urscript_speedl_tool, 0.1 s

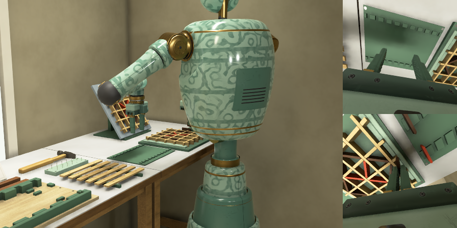R 103 498 2253, 0 100 0, 81 0 59, 5. L -151 456 1931, 0 100 0, 50 0 87, 60. Base. Camera 569, 0 20 98, 100 0 0

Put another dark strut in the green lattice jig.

speedl(in_tool([-0.181, -0.092, 0.003, 0.01, 0.04, 0.71]), a=5) # right
rq_move(255) # right
speedl(in_tool([0.000, 0.000, 0.000, 0.00, 0.00, 0.00]), a=5) # left
rq_move(115) # left
set_base([0.000, 0.000, 0.00])
